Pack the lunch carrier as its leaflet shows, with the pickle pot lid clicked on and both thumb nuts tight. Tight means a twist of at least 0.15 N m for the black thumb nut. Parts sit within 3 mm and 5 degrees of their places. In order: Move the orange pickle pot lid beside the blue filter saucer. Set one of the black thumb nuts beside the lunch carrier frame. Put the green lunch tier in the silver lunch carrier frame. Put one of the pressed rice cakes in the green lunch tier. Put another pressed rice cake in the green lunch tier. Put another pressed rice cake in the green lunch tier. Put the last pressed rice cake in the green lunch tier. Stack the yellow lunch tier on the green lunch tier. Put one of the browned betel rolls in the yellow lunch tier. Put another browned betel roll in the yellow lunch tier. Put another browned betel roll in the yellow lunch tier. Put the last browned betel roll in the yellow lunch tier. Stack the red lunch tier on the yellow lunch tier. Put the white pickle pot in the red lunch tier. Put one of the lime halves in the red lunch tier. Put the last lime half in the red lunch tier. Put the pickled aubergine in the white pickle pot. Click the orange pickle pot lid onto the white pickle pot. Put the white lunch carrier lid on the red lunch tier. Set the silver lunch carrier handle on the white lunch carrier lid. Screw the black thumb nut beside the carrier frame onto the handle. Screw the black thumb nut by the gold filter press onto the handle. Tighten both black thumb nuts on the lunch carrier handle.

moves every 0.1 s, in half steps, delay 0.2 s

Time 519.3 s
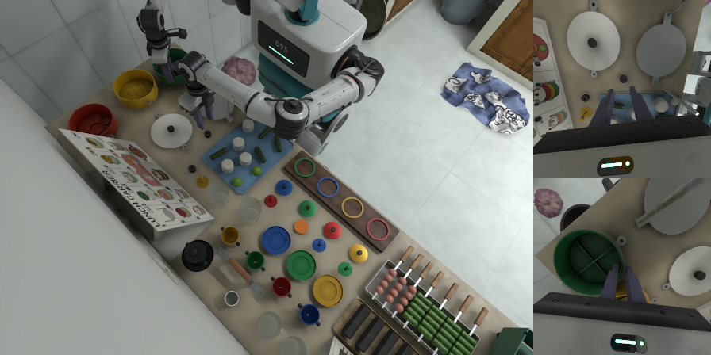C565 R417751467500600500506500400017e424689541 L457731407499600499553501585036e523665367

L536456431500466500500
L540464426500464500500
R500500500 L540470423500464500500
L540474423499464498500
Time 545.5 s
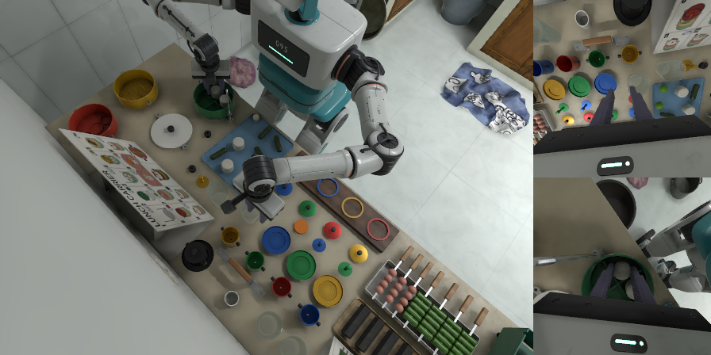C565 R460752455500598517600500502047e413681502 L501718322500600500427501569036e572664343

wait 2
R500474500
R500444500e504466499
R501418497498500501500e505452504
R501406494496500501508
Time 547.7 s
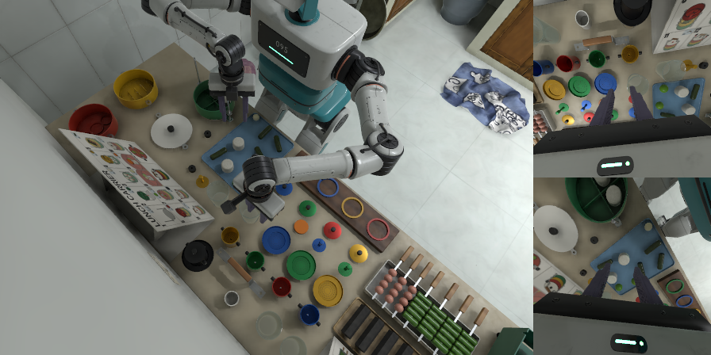C565 R483727402500599489600500501055e428661461 L501718322500600500427501569036e572664343

R502576492491500501500
R502552499494500499500
R500526500
R500508500
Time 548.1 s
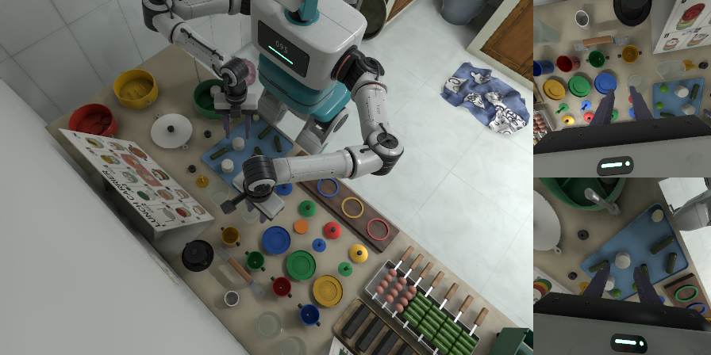C565 R484743399500599483600500500055e426670459 L501718322500600500427501569036e572664343

hold
hold
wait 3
R500516500
R498532501
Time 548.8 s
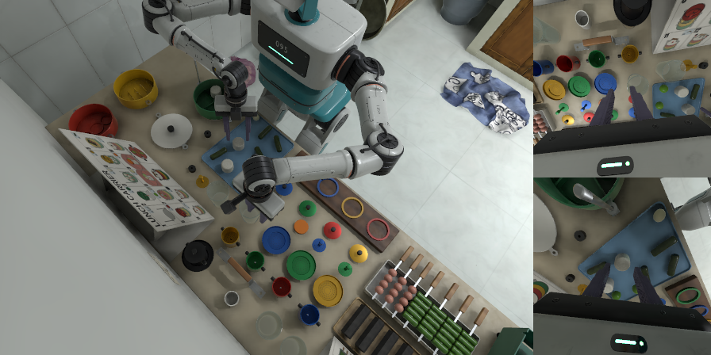C565 R484744399500598483600500500055e426671459 L501718322500600500427501569036e572664343

R500536500e501514494
R500532500e501508497
R500526500
R500518500
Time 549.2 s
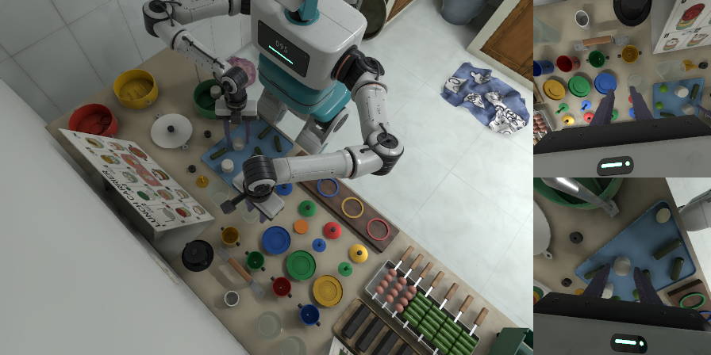C565 R483751399500598483600500500055e426674459 L501718322500600500427501569036e572664343

R500510500
hold
hold
R500500500500500500493
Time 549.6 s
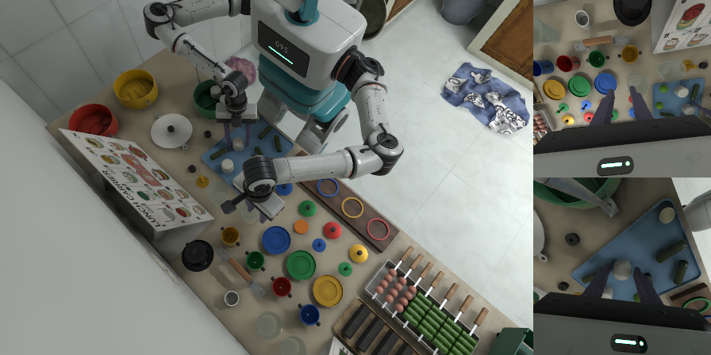C565 R483754399500598483600500500055e426675458 L501718322500600500427501569036e572664343

hold
hold
hold
R500500500500500500493
hold
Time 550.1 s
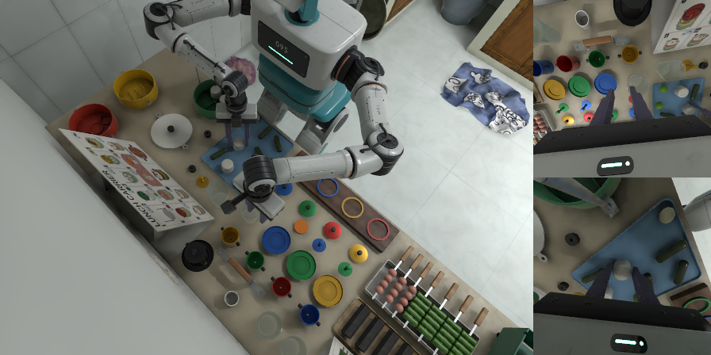C565 R483754399500598483600500500048e426675458 L501718322500600500427501569036e571664343

R500500500500500500497
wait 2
R500472500
R500440500
R498414501
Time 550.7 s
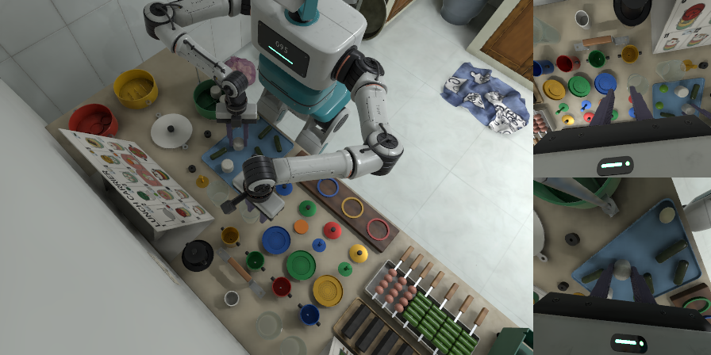C565 R483754400500599483600500500039e426674459 L501718322500600500427501569036e571664343

R498402501
R496396505
R493396512e504446521
R487398520e501448531
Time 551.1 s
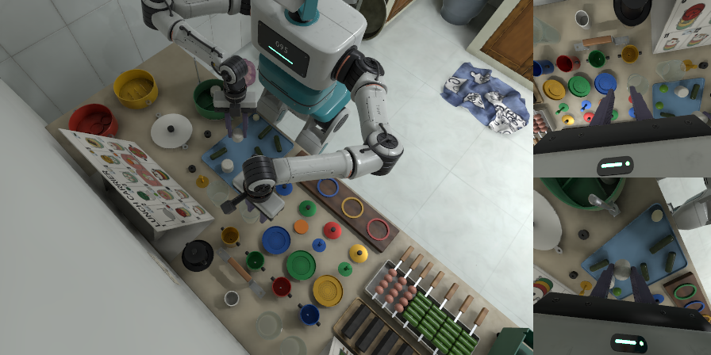C565 R483734400500598482600500500038e427664462 L501718322500600500427501569036e571664343

R478404531e495458539
R467420548500498500500e484472556
R459438558e479482566
R461464557
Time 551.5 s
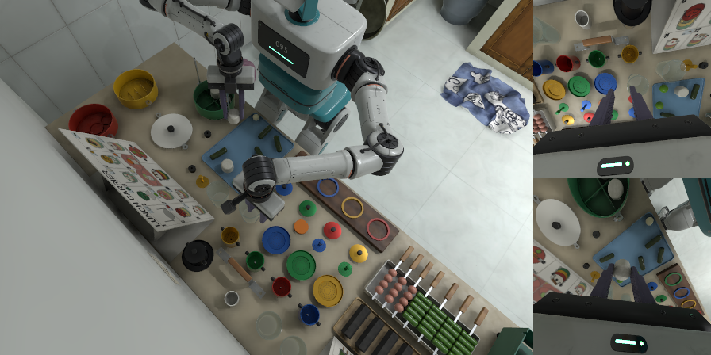C565 R479712405500598482600500501038e425655471 L501718322500600500427500569036e572664343

R465484549
R471496543503500501500
R473504542
R465520552
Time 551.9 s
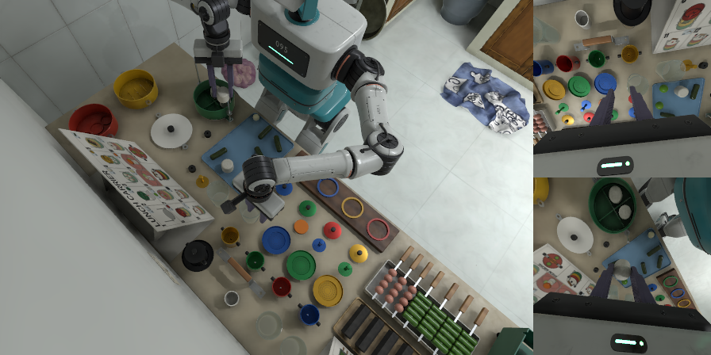C565 R471705417500598482600500501038e420655484 L501718322500600500427500569036e572664343

R455536563
R458560559500498500500
R469582547e486548569
R479592530
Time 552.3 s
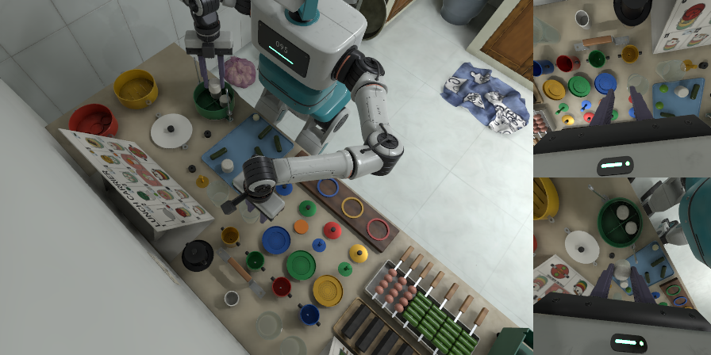C565 R463711429500598482600500501038e416664500 L501718322500600500427500569036e572664343

R489590517
R496574508
R499552503
R500526500
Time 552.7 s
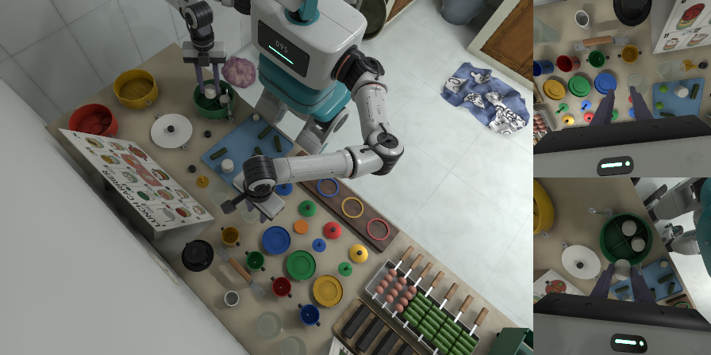C565 R459730435501598482600500502038e414673507 L501718322500600500427500569036e572664343

R500508500
hold
hold
hold
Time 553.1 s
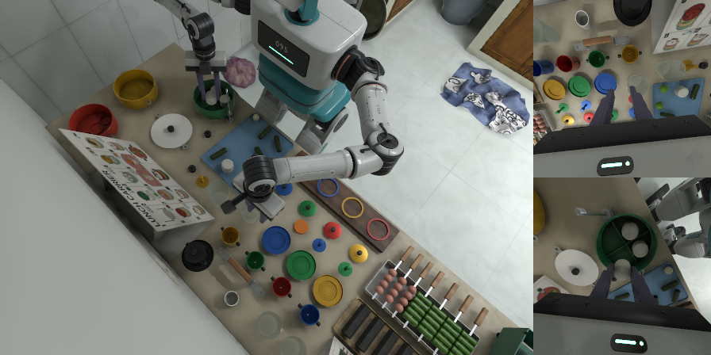C565 R459736436500598482600500502038e414675507 L501718322500600500427501569036e572664343

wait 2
R500520500
R501540497
R502550499
R500552500
R500544500e501514497
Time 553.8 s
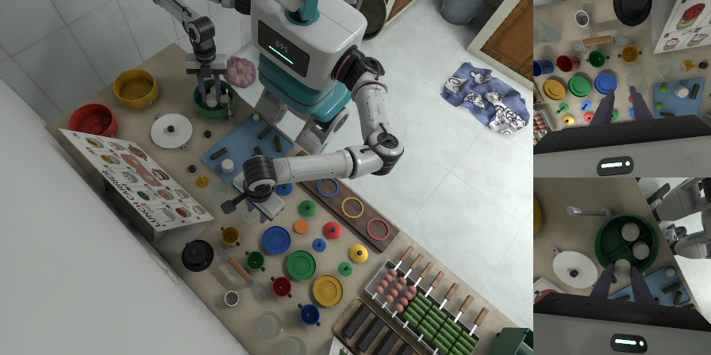C565 R459741435500598482600500502038e413679507 L501718322500600500427501569036e572664343

R500532500
R500522500
R501516502
R501508502
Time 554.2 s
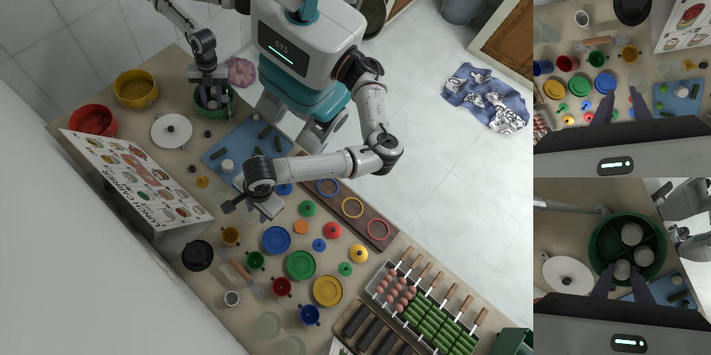C565 R459750435500598482600500502038e413682507 L501718322500600500427501569036e572664343

R500502500500500500509
hold
hold
R500500500
hold
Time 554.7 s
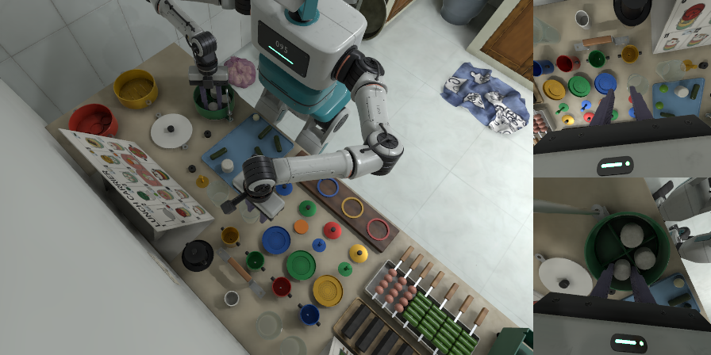C565 R459752435500598482600500502038e413682507 L501718322500600500427501569036e572664343

hold
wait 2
R500470500 L516500485
R500438500 L531500470501500502500
R499414498502492503500 L534500468
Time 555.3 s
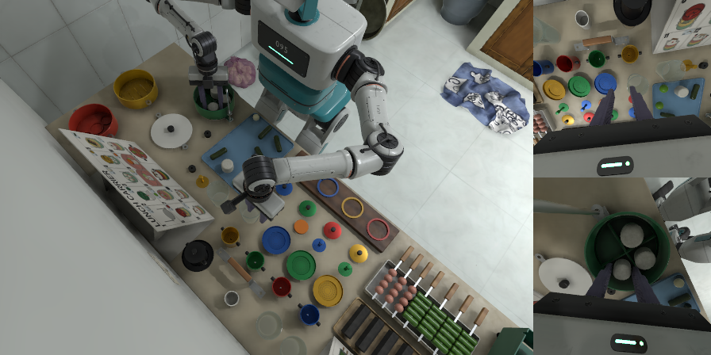C565 R459751436501598483600500502047e413681507 L501718322500600500428501569036e572664343

R499402498504484507508 L528500474
R501396494507474507500 L516500485
R503394486508468509500e510438460
R507400471508464509500
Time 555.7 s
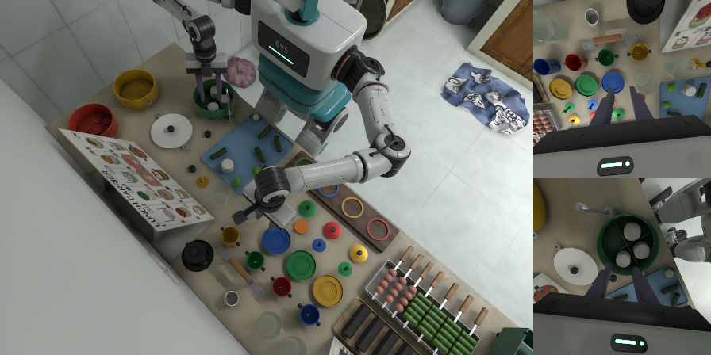C565 R459731435499599484599503511050e414671504 L508718316499600500427499569036e577665343

R514412452508464509500
R519442427511464509500
R525472407511464509500
R528494398508464509500
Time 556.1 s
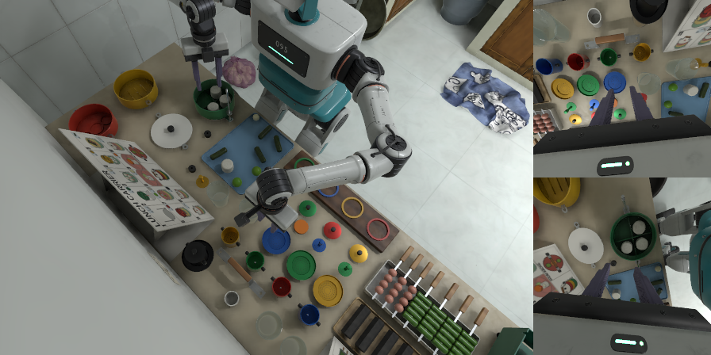C565 R461711427496599489593508537055e418660487 L508718315500600500427500569036e577665343

R528506398507466507500e546488395
R527516399507466507500
R527526399507464507500
R524540403509464506500
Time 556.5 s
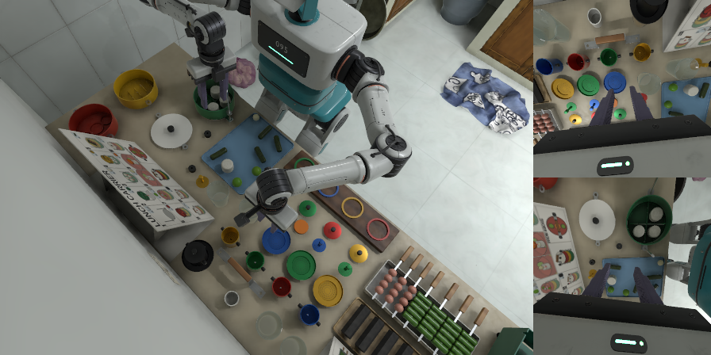C565 R467709405492600496579509561055e428657463 L508718315500600500427500569036e577665343

R522554409509464506500
R519572423509464506500
R515588440509466506500e546540446
R509598458508466504500e531542463
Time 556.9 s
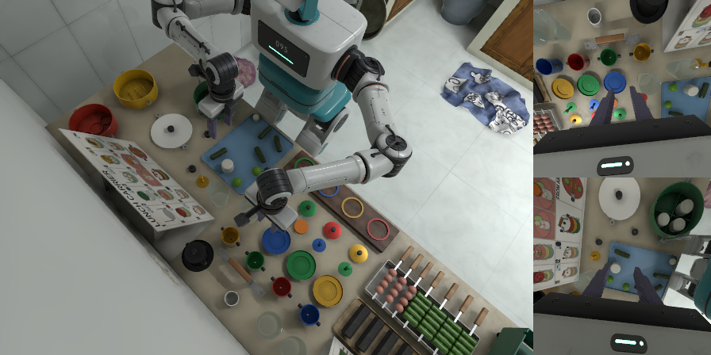C565 R473719385488599502559505581055e441663444 L508718315500600500427500569036e577665342

R503598476507468503500
R501580487504478502500
R501558494501488502500
R500530500501494502500
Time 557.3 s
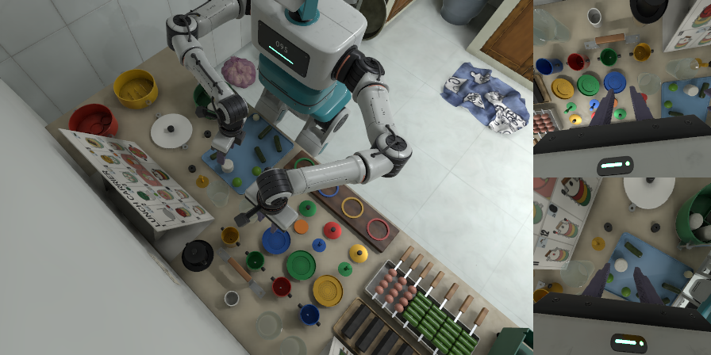C565 R474739377485599506537500593055e447673438 L508718315500600500427500569036e577665343

hold
hold
hold
hold
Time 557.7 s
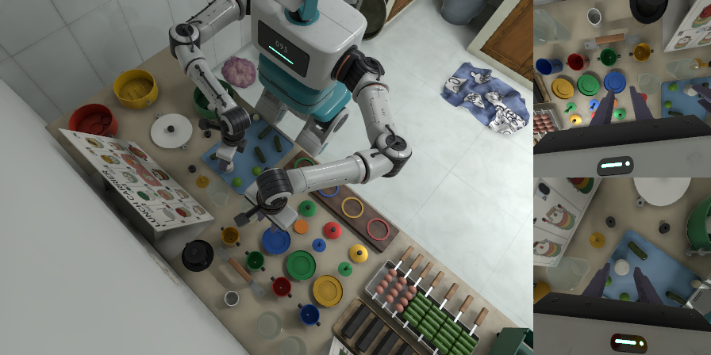C565 R475744377483598506534500594055e447675437 L508718315500600500427500569036e577665343

hold
R500518500
R500534500
R500536500
R500532500
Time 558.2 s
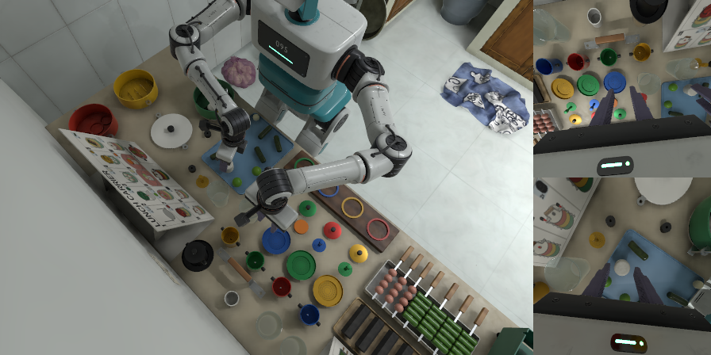C565 R474748377483598506534500594055e447677437 L508718315500600500427500569036e577665343

R500526500
R500518500
R500510500
hold
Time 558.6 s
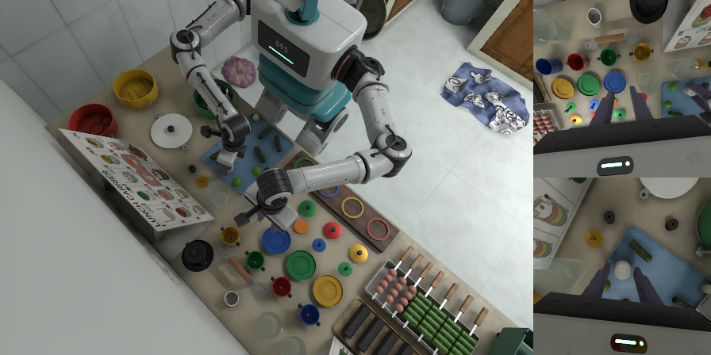C565 R474754377483598506534500594055e447680437 L508718315500600500427500569036e577665343

hold
R500500500500500500493
hold
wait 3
R500500500499500498493
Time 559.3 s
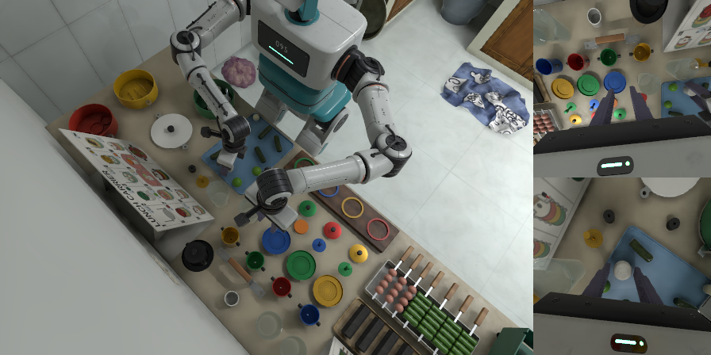C565 R474754377483598506534500594048e447680437 L508718315500600500427500569036e577665343

hold
R500500500500500500496
hold
hold
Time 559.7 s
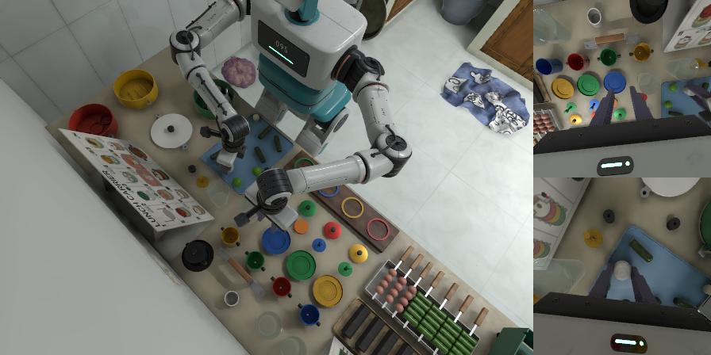C565 R474754377484599506534500594040e446680437 L508718315500600500427500569036e577665343

R499472503
R497444507500498500500e494462509
R492426524500496500500
R483420547500494500500
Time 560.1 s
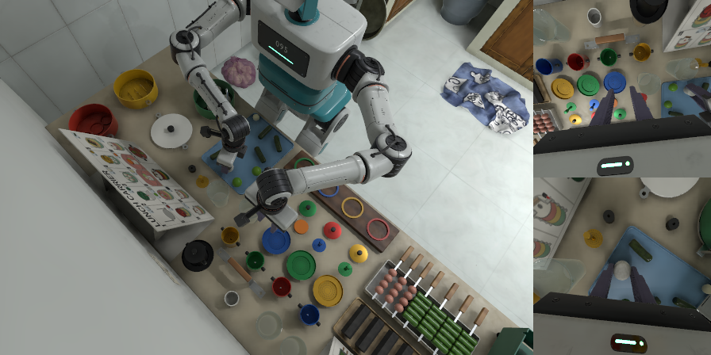C565 R474750377484599506533500594039e446676438 L508718315500600500427500569036e577665343

R475432567500494500500
R468448583500494500500
R467464591502492499500
R465474595503492501500e444484575
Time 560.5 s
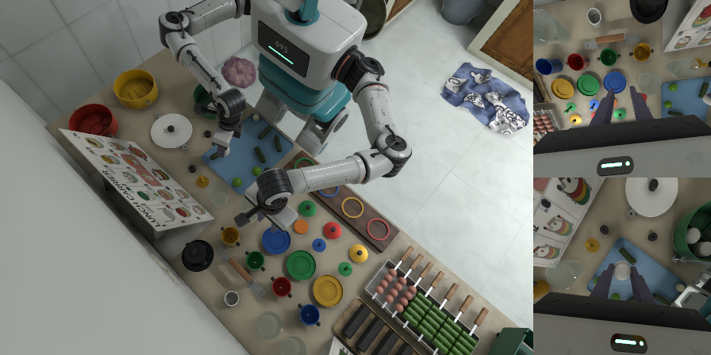C565 R470735389483599504529501596038e435668449 L508718315500600500427500569036e577665343

R464484598503494501500e447488580
R465490600503494501500e452494584
R466496594503494501500e458500582
R469500587503494498500e465508581
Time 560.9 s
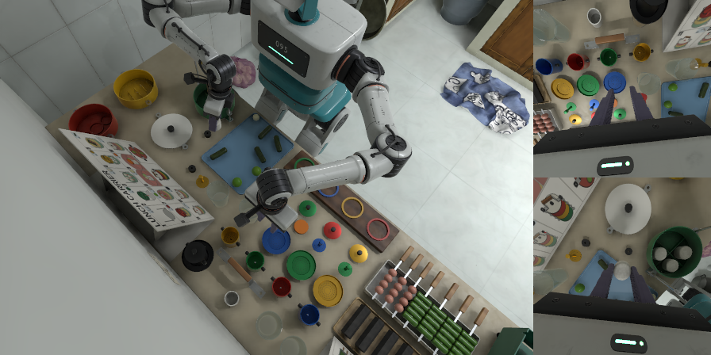C565 R462729410483598503524501597038e423666467 L508718315500600500427500569036e577665343

R467502589503494498500e469508587
R465504595503494501500
R466508594503494501500
R468516586503494501500
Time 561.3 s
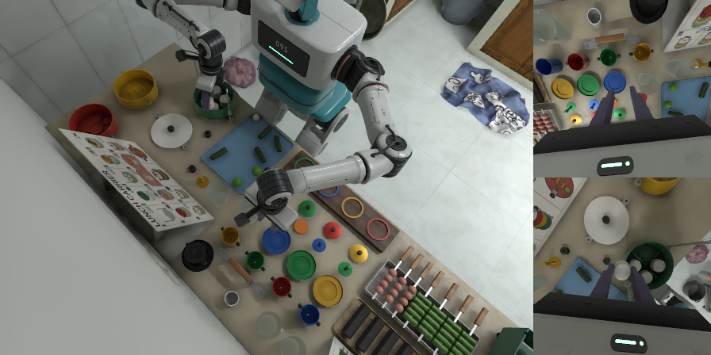C565 R455729430483599502519501598038e416667487 L508718315500600500427500569036e577665342

R478528558
R492534527502498499500
R498524508
hold
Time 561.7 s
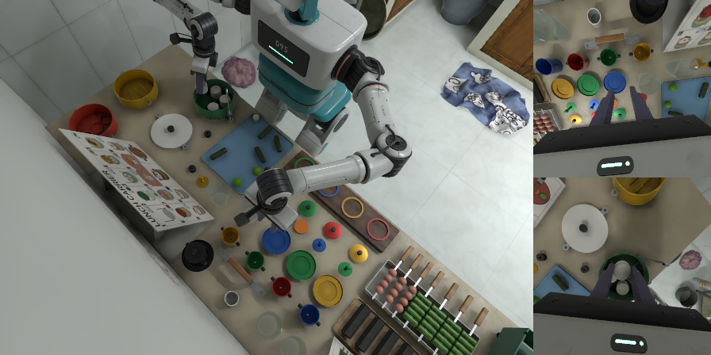C565 R450734446483598502515501599038e414672503 L508718316500600500427500569036e577665343

hold
hold
hold
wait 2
R500520500
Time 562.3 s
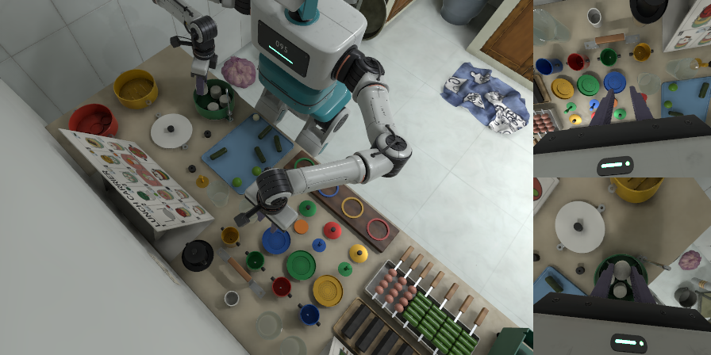C565 R449736446483599503515500599038e414673503 L508718315500600500427500569036e577665342

R501540497
R500552500
R500552500
R500544500
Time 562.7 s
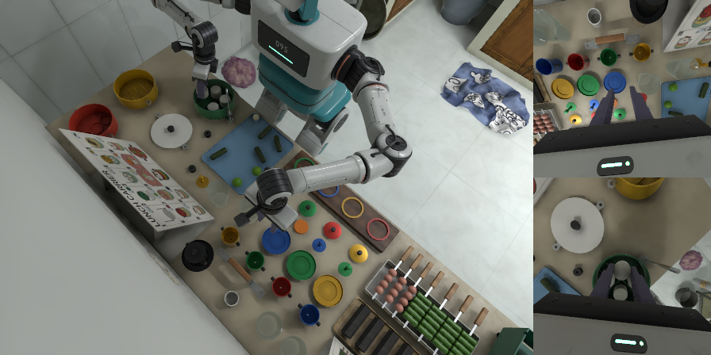C565 R449743446483599503515500599038e413677502 L508718315500600500427500569036e577665342

R500532500e501508497
R500522500
R500516500
hold
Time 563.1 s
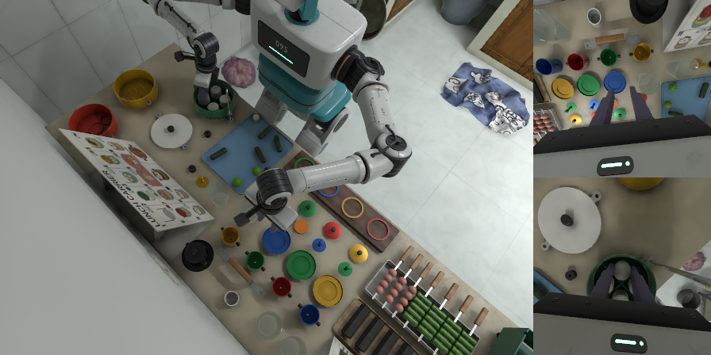C565 R449751446483599503515500599038e413680502 L508718315500600500427500569036e577665343

R500502500500500500509
hold
hold
hold
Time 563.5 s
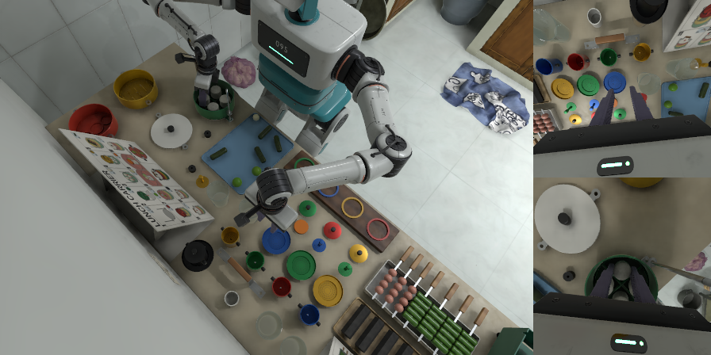C565 R449752446483599503515500599043e413680502 L508718315500600500427500569036e577665343

hold
hold
R500474500
R497444499
R488424500500506500500
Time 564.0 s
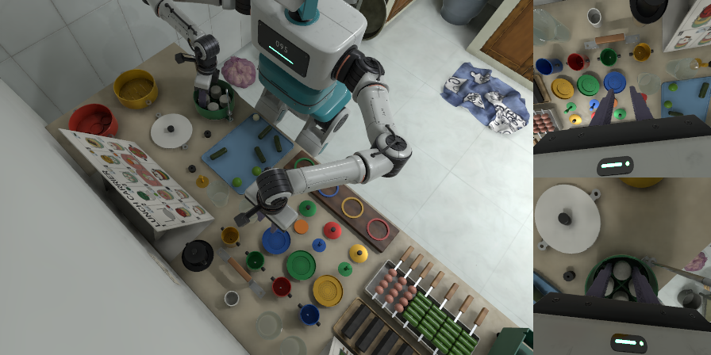C565 R449750446483599503515500599047e413679502 L508718315500600500427500569036e577665343

R473420499499512498493
R444440499497516495500
R415462498497520495500
R402478500497524495493
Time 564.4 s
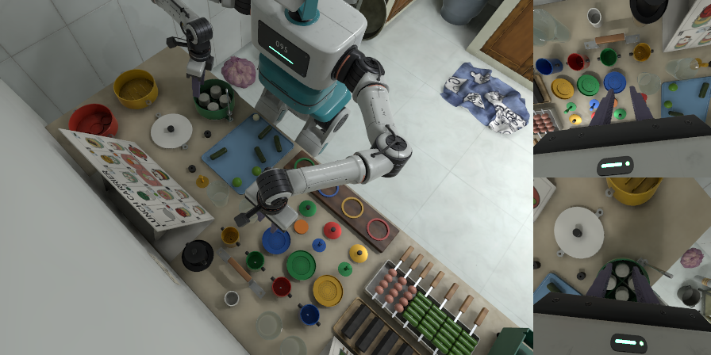C565 R443734445485599502522501597040e414674508 L508718315500600500427500569036e577665343

R399486499497524495500
R399492499497524495493
R398496498496524498500e504498521
R398498498496524498493e502500511
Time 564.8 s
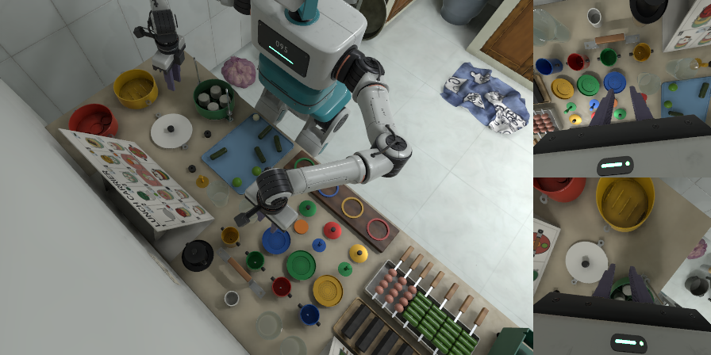C565 R421730445491600502540502592026e415676517 L508718315500600500427500569036e577665343

R398498498498524497500e499504498
R398502498498524497500e498500489
R400504497498524497500e496500479
R401506498498524497500
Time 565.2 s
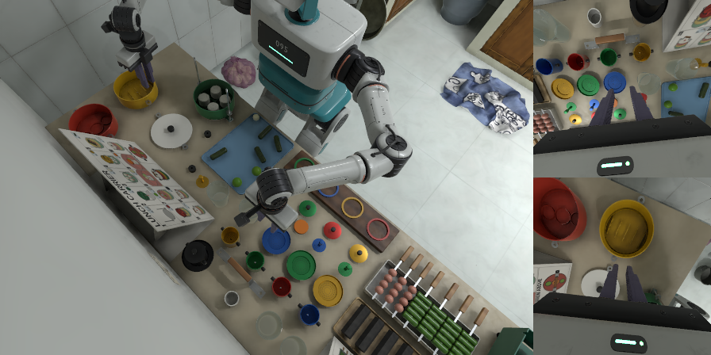C565 R398730445495600501556502583019e415676517 L508718315500600500427500569036e577665343

R401512498498524497500
R405524498499524498497
R418536496499522498497
R450544497500514500497
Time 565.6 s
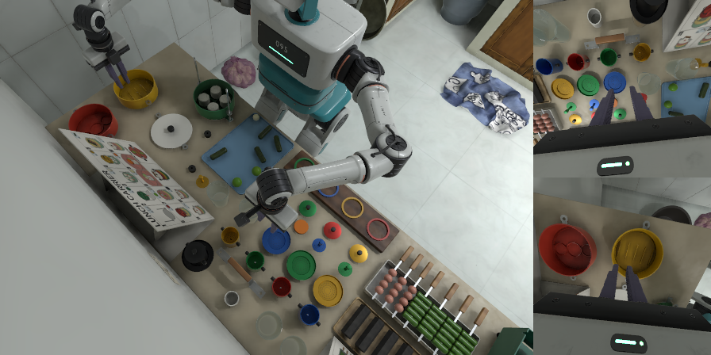C565 R377732445500600500571500571019e414677509 L508718315500600500427500569036e577665343

R480542499501506502497
R494526499499502503500
R499510498
hold
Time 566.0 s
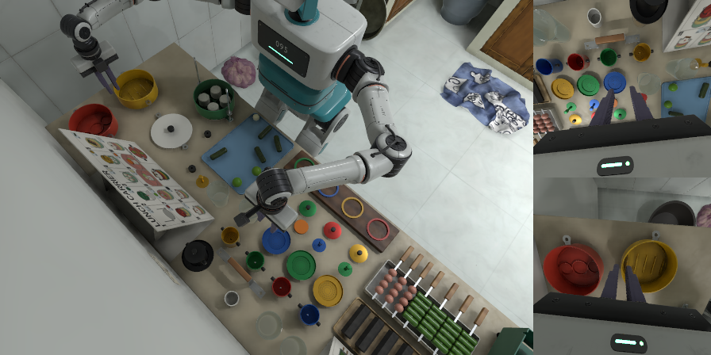C565 R370740445501600500575499566016e413679506 L508718315500600500427500569036e577665343

hold
hold
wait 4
R500520500
R500540500
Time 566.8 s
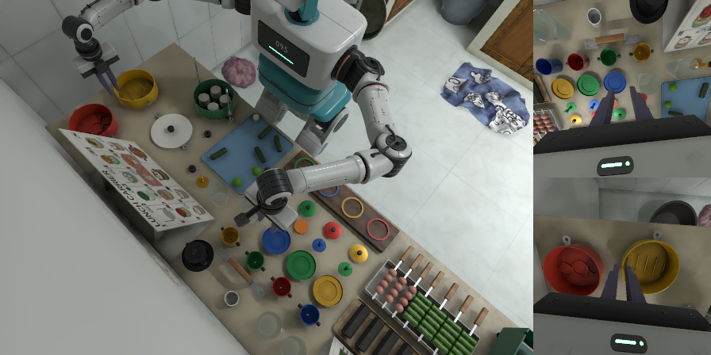C565 R370740445500600500575500566016e413680506 L508718315500600500427500569036e577665343

R500546500
R500544500
R500534500e501506502
R500524500
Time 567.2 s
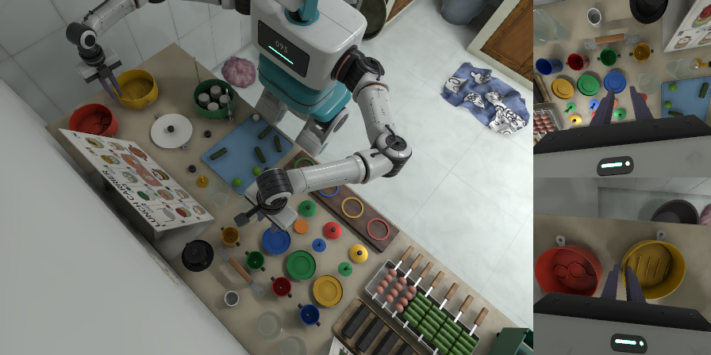C565 R370748445500600500575500566016e413683506 L508718315500600500427500569036e577665343

R500512500
hold
hold
R500498500500502500484
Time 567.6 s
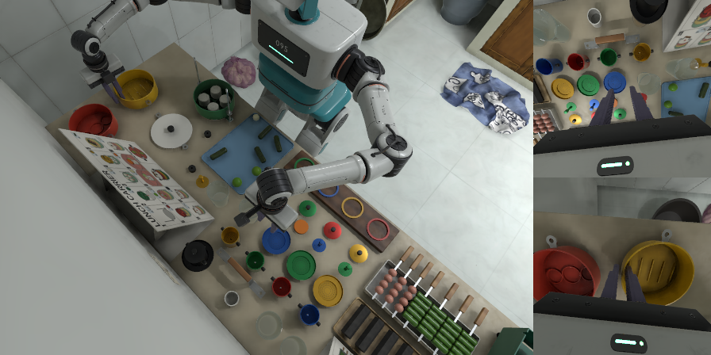C565 R370753445500600500575500566016e413684507 L508718315500600500427500569036e577665342

hold
R500500500500500500500
hold
hold
